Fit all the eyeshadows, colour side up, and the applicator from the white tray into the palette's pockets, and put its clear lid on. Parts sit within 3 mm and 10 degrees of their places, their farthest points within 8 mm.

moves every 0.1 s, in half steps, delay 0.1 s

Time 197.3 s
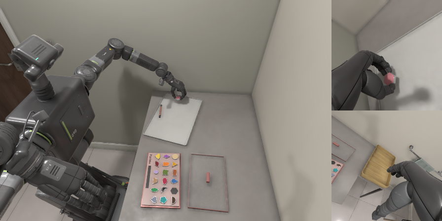C544 R441624316500600500598500481096t515488623i521606624m504606625r487607622l472604602e379630278 L510733527500600500402500521026t515475624i524434625m506434625r490459560l479460554e418651546

L493494383500508500500
L493498383500506500500
L493500383500508500500t500491498r499499498l500499499
L493500383499508501500
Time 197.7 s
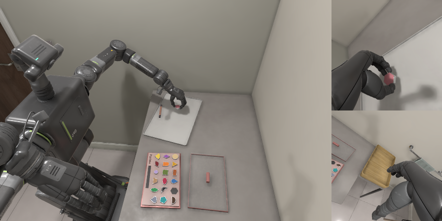C544 R441624316500600500598500481096t515488623i521606624m504606625r487607622l472604602e379630278 L508732504500600500404500526026t515475624i524434625m506434625r491459557l479460552e421653545

L493498386499508501500
L493498383500506500500e549526475
L492498384500506500500r500499499l500499499
L492498384500508500500
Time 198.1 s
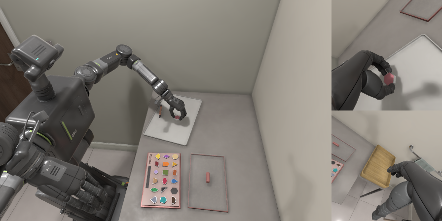C544 R441624316500600500598500481096t515488623i521606624m504606625r487607622l472604602e379630278 L507732480500600500405500531026t515475624i524434625m506433625r490458556l478459551e429659541

L493500386500508500500
L493500383500508500500
L493498386500508500500
L492498387499508499500
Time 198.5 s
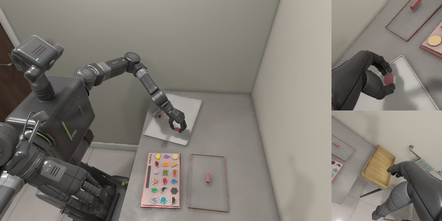C544 R441624316500600500598500481096t515488623i521606624m504606625r487607622l472604602e379630278 L505732456500600500407500537026t515475624i524434625m506433625r490457556l478458551e441667533

L492498387499506499500e558532431
L492500384500506500500
L493498386500508500500
L491500386500508500500
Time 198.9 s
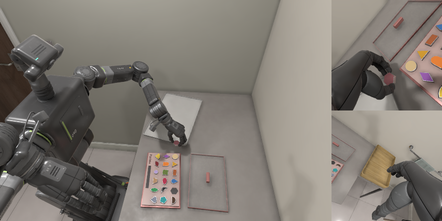C544 R441624315500600500598500481096t515488623i521606624m504606625r487607622l472604602e379630278 L504732432500600500409500541026t515475624i524434625m506433625r490457556l478458551e453674519

L492498387500508500500
L491498386500508500500e545518404
L492498387499508499500e539512402
L492498387499506499500
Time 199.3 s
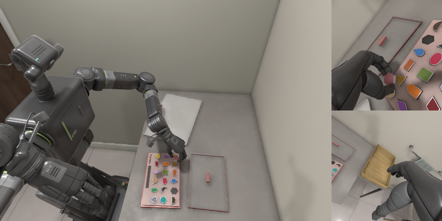C544 R441624315500600500598500481096t515488623i521606624m504606625r487607622l472604602e379630278 L503732411500600500411500546026t515475624i524434625m506433625r490457556l478458551e462680500

L492500387500506500500
L492500390500508500500
L492504398499508499500
L493510412497508500500e504504418
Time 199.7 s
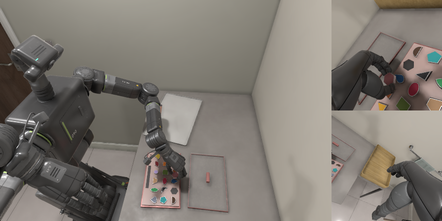C544 R441624315500600500598500481096t515488623i521606624m504606625r487607622l472604602e379630278 L501733385500600501414500551026t515475624i524434625m506433625r490457556l478458551e468682479

L494522436e500504439
L496526460499504499500
L497524483
L497512494
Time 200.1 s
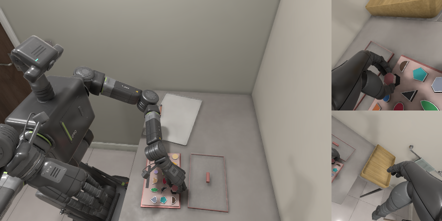C544 R441624315500600500598500481096t515488623i521606624m504606625r487607622l472604602e379630278 L500737373500600500416500554026t515475624i524434625m506434625r490457556l478458551e468684466

L499504501
L499500501
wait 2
L497498503
L494500503
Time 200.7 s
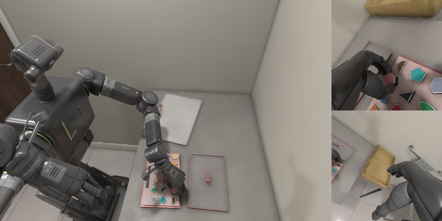C544 R441624315500600500598500481096t515488623i521606624m504606625r487607622l472604602e379630278 L500739372500600500416500554026t515475624i524434625m506434625r490457556l478458551e467685465

L496504504
L497506503
L499506501
L499506501t501494499i499504499m500503499
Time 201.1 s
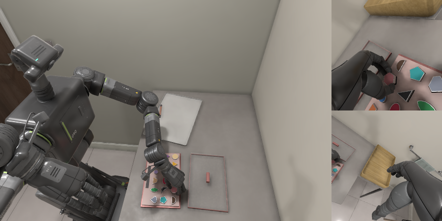C544 R441624315500600500598500481096t515488623i521606624m504606625r487607622l472604602e379630278 L500740372500600500416500554026t515475624i524434625m506434625r490457556l478458551e467685465

Lt500498500i500501500m500501500
Lt500501500i500499500m500499500
Lt500501500i500498500
Lt500502500i500498500m500498500
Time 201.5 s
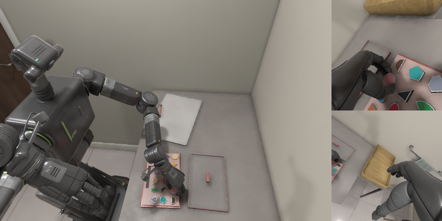C544 R441624315500600500598500481096t515488623i521606624m504606625r487607622l472604602e379630278 L500741372500600500416500554028t515476624i524433625m506433626r490457556l478458551e467686465

Lt500502500i500498500m500497500
hold
Lt500502500
Lt500502500
hold
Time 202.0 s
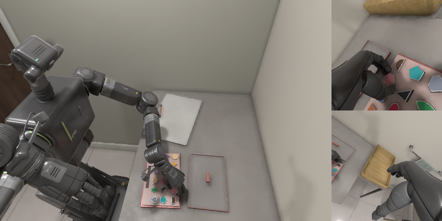C544 R441624315500600500598500481096t515488623i521606624m504606625r487607622l472604602e379630278 L500741372500600500416500554033t515478624i524431625m506430625r490457556l478458551e467686465

Lt500502500
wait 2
L499488501500498500500t500495500i500505500m500505500r500503511l501503509
L497474506500496500500
L496464521500494500500i500505500m500505500
L495462545500492500500t500496500m500503500
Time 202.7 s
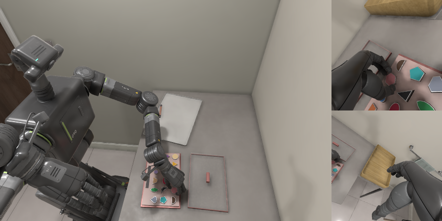C544 R441624315500600500598500481096t515488623i521606624m504606625r487607622l472604602e379630278 L499739373500600500415500553028t515476624i524434625m506433626r490460563l479461557e467685465

L492470575500490500500t500496500
L488478596500490500500e497492586
L485490605500490500500t500499500i499501500m500502500e491492594
L485494608500490500500t500495499i499504499m500504499r500499498l500499498e484492595
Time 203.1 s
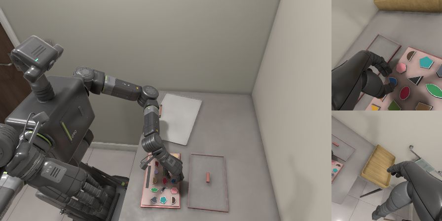C544 R441624315500600500598500481096t515488623i521606624m504606625r487607622l472604602e379630278 L498733386500600500412501547021t515472624i524436625m506436625r490460566l479461560e467684477

L484498606501492501500t500499500i500501500m500501500r500499500l500499500e476492594
L484498606501492501500i500499500m500499500e471490594
L485498608501490501500r500500501l500500501e465486594
L487500606500490500500e459482591
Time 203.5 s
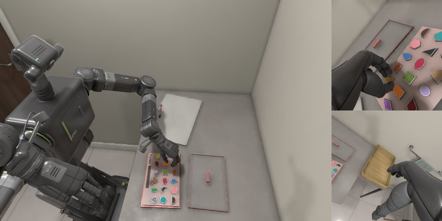C544 R441624315500600500598500481096t515488623i521606624m504606625r487607622l472604602e379630278 L495732405500600500409500542016t515469624i523438625m506438625r490459566l479461559e463682497

L485500608500490500500e454478591
L484500606500490500500
L484500606501492501500
L485500608501492501500
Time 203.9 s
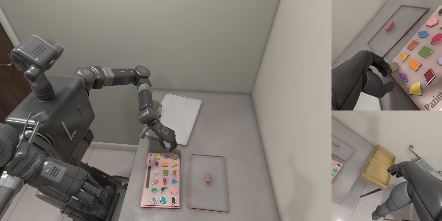C544 R441624315500600500598500481096t515488623i521606624m504606625r487607622l472604602e379630278 L492732429501600500406501535019t515470624i523436625m506437625r490459566l478461559e453678516

L487498606499490501500
L487498606499490501500
L487500606500490500500
L487500606501490501500
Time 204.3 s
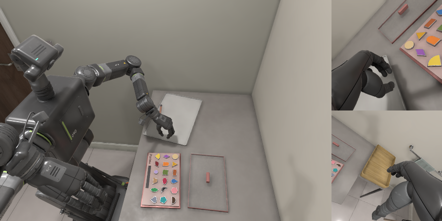C544 R441624315500600500598500481096t515488623i521606624m504606625r487607622l472604602e379630278 L488732451500600499404500529019t515470624i523436625m506437625r490459566l478461559e439670532

L485500605501490501500
L485498605500492500500
L487498606500492500500
L487500606500490500500
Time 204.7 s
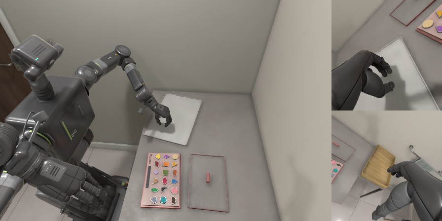C544 R441624316500600500598500481096t515488623i521606624m504606625r487607622l472604602e379630278 L485732472500600500403500522019t515470624i523436625m506437625r490459566l478461559e424659543

L487502606500490500500
L485504605501490501500
L486508601501490501500
L489514592500490500500e458466507
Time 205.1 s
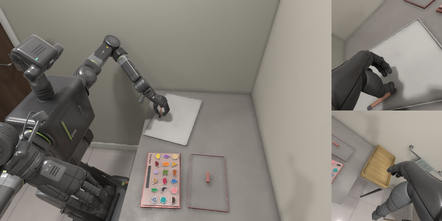C544 R441624316500600500598500481096t515488623i521606624m504606625r487607622l472604602e379630278 L482732494500600500401500516019t515470624i523436625m506437625r490459566l478461559e410646548

L493524574500490500500
L497530550500492500500
L498530526500492500500
L500522508
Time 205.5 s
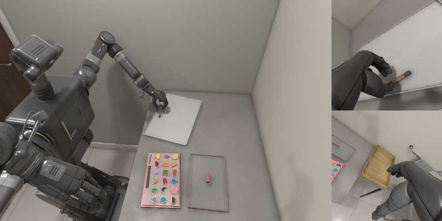C544 R441624316500600500598500481096t515488623i521606624m504606625r487607622l472604602e379630278 L480737510500600500400500509019t515470624i523436625m506437625r490459566l478461559e405642549

L501512499
hold
hold
L501498499501498501500
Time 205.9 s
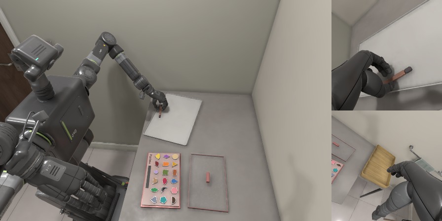C544 R441624316500600500598500481096t515488623i521606624m504606625r487607622l472604602e379630278 L480740511500600499400500507019t515470624i523436625m506437625r490459566l478461559e406643549

hold
L501498499500500500500
L501504499
L504510499
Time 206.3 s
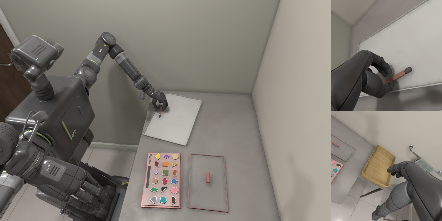C544 R441624316500600500598500481096t515488623i521606624m504606625r487607622l472604602e379630278 L480740511500600500400500506019t515470624i523436625m506437625r490459566l478461559e406643549

L504516499
L503516500
L503512500t500495500i500504500m500505500
hold
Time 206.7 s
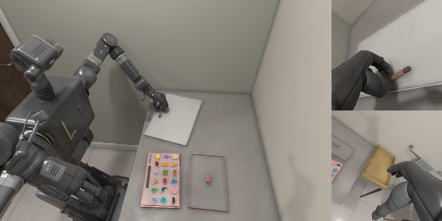C544 R441624316500600500598500481096t515488623i521606624m504606625r487607622l472604602e379630278 L480743511500600500400500506019t515470624i523436625m506437625r490459566l478461559e408644549

L501502499i500505500m500505500
Lt500496500i500505500m500505500
Lt500501500i500505500m500501500
Lt500498499i500501499m500501499
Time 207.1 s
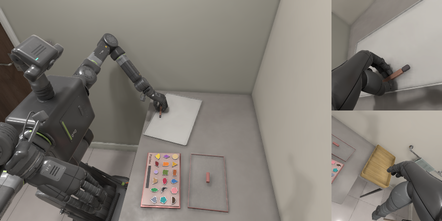C544 R441624316500600500598500481096t515488623i521606624m504606625r487607622l472604602e379630278 L480744511500600500400500507010t515466624i524441626m506442626r490459566l478461559e408645549

Lt501493498i499502499m500503498r500500498l501500498
Lt501490497m500504498r500500497
Li499503499l501500497
L503500497i500504499r500500497
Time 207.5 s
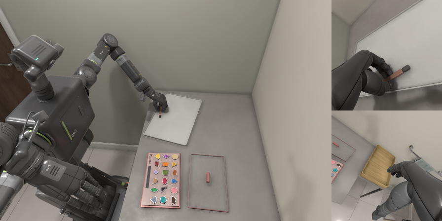C544 R441624316500600500598500481096t515488623i521606624m504606625r487607622l472604602e379630278 L480744511500600500400500506009t515466624i523442625m506442625r490459565l479461559e408645549

Lr500500497l501500498
Ll500500498
Lr500500497l500500498
hold
Lr500499497l500499498
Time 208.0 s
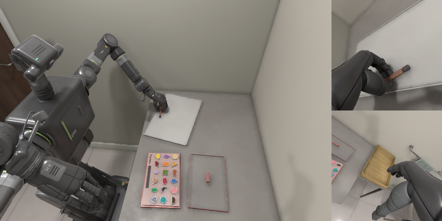C544 R441624316500600500598500481096t515488623i521606624m504606625r487607622l472604602e379630278 L480744511500600500400500506008t515465624i524442625m507442625r490460560l479461555e408645549

hold
L501492499
L503480497r500499498l500499498
L503464491
L501454479
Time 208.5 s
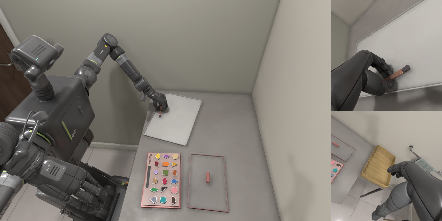C544 R441624316500600500598500481096t515488623i521606624m504606625r487607622l472604602e379630278 L481742510500600500400500507008t515465624i524442626m507442625r490459558l479459553e408644549

L500454450r499499499l500499499
L501462421
L502476400
L502488388
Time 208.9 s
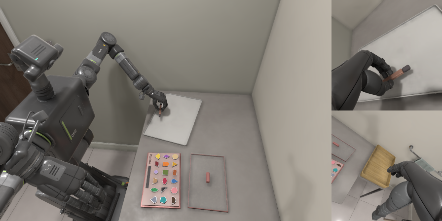C544 R441624316500600500598500481096t515488623i521606624m504606625r487607622l472604602e379630278 L481734501500600500400500506008t515465624i524442626m507442625r490458556l478458551e407644549

L502496383500498500500
L503498381
L502500383e591568457
L499500385e590566450
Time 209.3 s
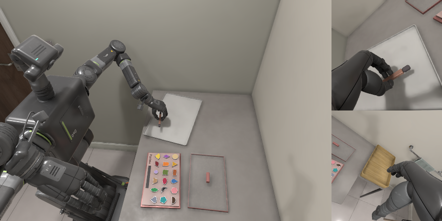C544 R441624316500600500598500481096t515488623i521606624m504606625r487607622l472604602e379630278 L481732478500600500400500506008t515465624i524442626m507442625r490458556l478458551e421656545

L496498383
L491500383
L489500384
L488500386
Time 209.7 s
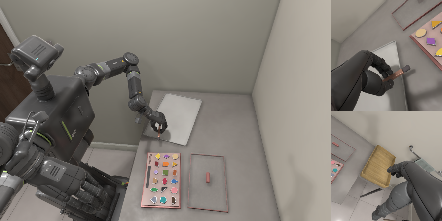C544 R441624316500600500598500481096t515488623i521606624m504606625r487607622l472604602e379630278 L480732457500600500400500506008t515465624i524442626m507442625r490458556l478458551e439670532

L482500386e571558394
L479498386e564552387
L478498387e554548380
L477500389e541544379
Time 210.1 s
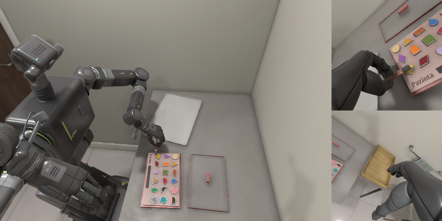C544 R441624315500600500598500481096t515488623i521606624m504606625r487607622l472604602e379630278 L477733433500600500400500506008t515465624i524442626m507442625r490458556l478458551e454683511

L475500387e533538373
L477502389500498500500e523530375
L477506397e513526385
L480510411e502520405
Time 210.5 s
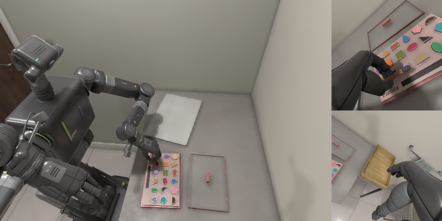C544 R441624315500600500598500481096t515488623i521606624m504606625r487607622l472604602e379630278 L472733407500600501400500505008t515465624i524442626m507442625r490458556l478458551e461691486

L486520437e496518435
L491526461
L494524483
L499514496
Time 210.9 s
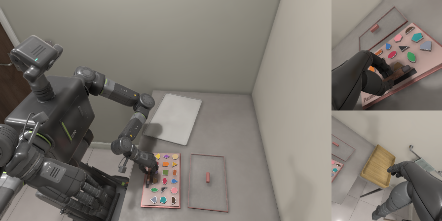C544 R441624315500600500598500481096t515488623i521606624m504606625r487607622l472604602e379630278 L469737392500600501400500505008t515465624i524442626m507442625r490458556l478458551e461695471

L501506501
Lt501493498i499505498
hold
hold
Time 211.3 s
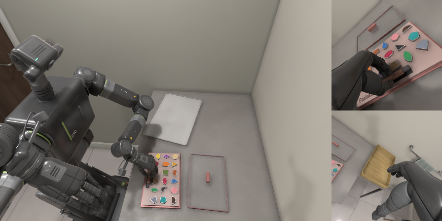C544 R441624315500600500598500481096t515488623i521606624m504606625r487607622l472604602e379630278 L469739392500600500400500505008t515465624i524442625m507442625r490458556l478458551e460696470

hold
hold
L499498504
hold
hold
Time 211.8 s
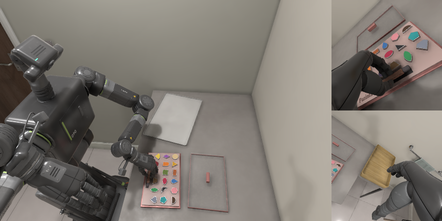C544 R441624315500600500598500481096t515488623i521606624m504606625r487607622l472604602e379630278 L469739392500600500400500505008t515465624i524442625m507442625r490458556l478458551e460696470

hold
L497500503
L494500506
L496504504
L497506503
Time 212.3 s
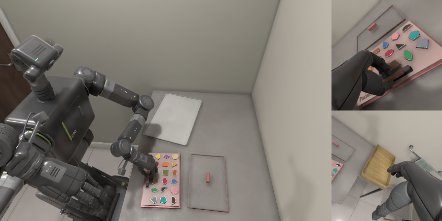C544 R441624315500600500598500481096t515488623i521606624m504606625r487607622l472604602e379630278 L468739392500600500400500505008t515465624i524442625m507442625r490458556l478458551e460696471

L499506501
L500506503t501494499i499503499m500503499
L501504501t500498500i500501500m500501500
Lt500501500i500499500m500499500
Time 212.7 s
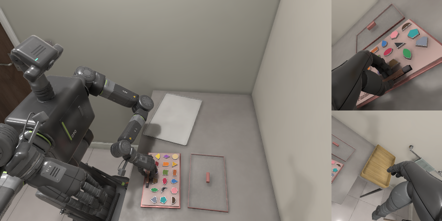C544 R441624315500600500598500481096t515488623i521606624m504606625r487607622l472604602e379630278 L468741392500600500400500505008t515466624i524442625m507442625r490458556l478458551e459697471

Lm500498500
Lt500501500i500498500m500497500
Lt500501500i500498500
Li500498500
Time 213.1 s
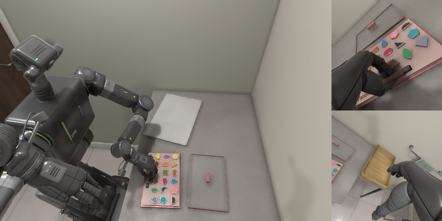C544 R441624315500600500598500481096t515488623i521606624m504606625r487607622l472604602e379630278 L468741392500600500400500505012t515467624i524441625m507440625r490458556l478458551e459697471

hold
hold
hold
L500486503499502501500t500503500i500496500m500495500r500501501l500501501
L503474503r501503503
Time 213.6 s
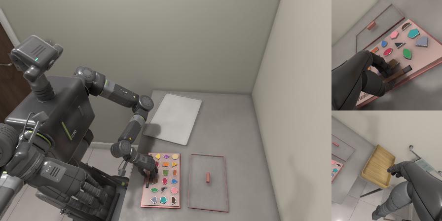C544 R441624315500600500598500481096t515488623i521606624m504606625r487607622l472604602e379630278 L468741392500600500400500505014t515468624i524439625m507439625r490458556l478458551e459697471

L518464501t500503500i500496500r500502506l500501504
L540462499500502500500t500502500r500501505l501502506
L568466496e524464504
L588478495500502500500r500500502l500500503e524464504
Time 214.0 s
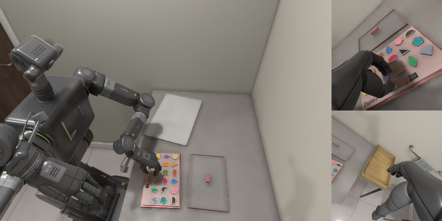C544 R441624315500600500598500481096t515488623i521606624m504606625r487607622l472604602e379630278 L473734392500600500400500507022t515471624i524435625m507435625r490460562l478460556e461694472

L598488497r500500502l500500502e521468504
L598494497500502500500r500500502e516474501
L597496494r500500502l501501502e513476496
L597496494499502499500r500500502e513478490
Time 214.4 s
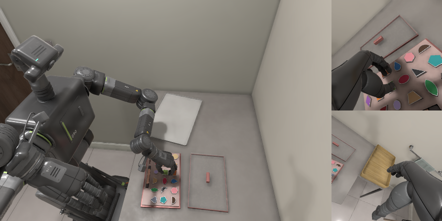C544 R441624315500600500598500481096t515488623i521606624m504606625r487607622l472604602e379630278 L493732391499600501400499508022t515472624i524435625m507434625r490460564l478460558e466687472

L599498495499502499500e511480486
L599498495499502499500e511480480
L599498495499502499500e511478474
L596500495
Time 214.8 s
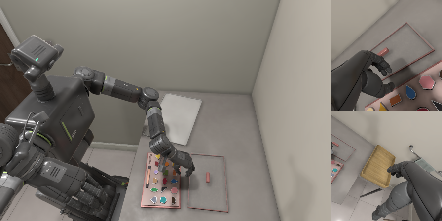C544 R441624315500600500598500481096t515488623i521606624m504606625r487607622l472604602e379630278 L513732389499600500400499509022t515472624i524435625m507434625r490460566l479461560e468683470

L596500495499502499500
L592502494
L579504496500502497500
L561506497500502497500
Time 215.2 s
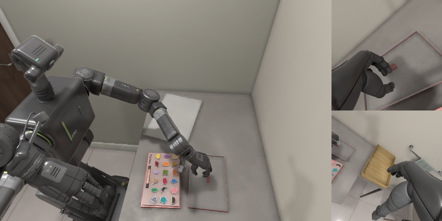C544 R441624315500600500598500481096t515488623i521606624m504606625r487607622l472604602e379630278 L533732388499600500401499510022t515472624i524435625m507434625r490460566l479461560e470679462

L540510499
L521508501
L507504501
L501500501500502500500
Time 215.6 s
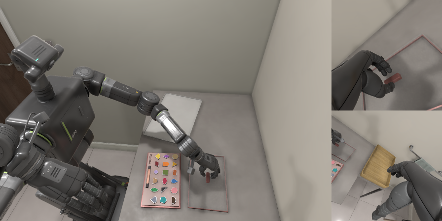C544 R441624315500600500598500481096t515488623i521606624m504606625r487607622l472604602e379630278 L541734388500600500401500511022t515472624i524435625m507434625r490460566l479461560e470677455

hold
hold
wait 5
L499498504
L500500506
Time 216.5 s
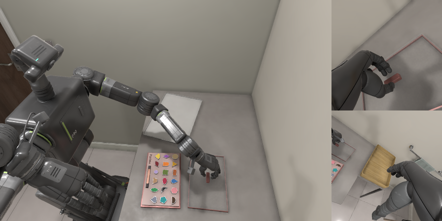C544 R441624315500600500598500481096t515488623i521606624m504606625r487607622l472604602e379630278 L541734387500600500401500512022t515472624i524435625m507434625r490460566l479461560e470677455

L500506506
L499510504
L497514503
L499518501
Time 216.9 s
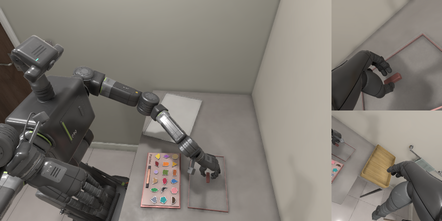C544 R441624315500600500598500481096t515488623i521606624m504606625r487607622l472604602e379630278 L541735388500600500401500512022t515472624i524435625m507434625r490460566l479461560e469678455

L499518501
L499514501
L499506501
hold
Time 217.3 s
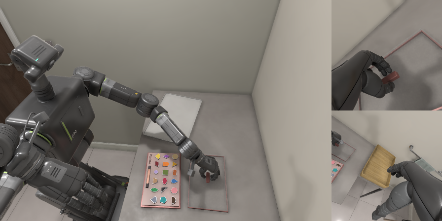C544 R441624315500600500598500481096t515488623i521606624m504606625r487607622l472604602e379630278 L541739388500600500401500512022t515472624i524435625m507434625r490460566l479461560e468679454

L497498503
Lt500497500i500502500m500503500
Lt500495500i500504500m500505500
L499498501i500504500m500505500
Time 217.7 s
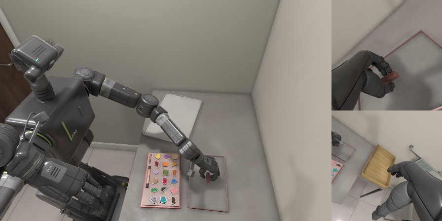C544 R441624315500600500598500481096t515488623i521606624m504606625r487607622l472604602e379630278 L541740388500600500401500512022t515472624i524435625m507434625r490460566l479461560e468680454

Lt500495500i500504500m500505500
Lt500495500i500505500m500501500
L499500501t500499500i500501500m500501500
Lt501493498i499502499m499504498l500500499
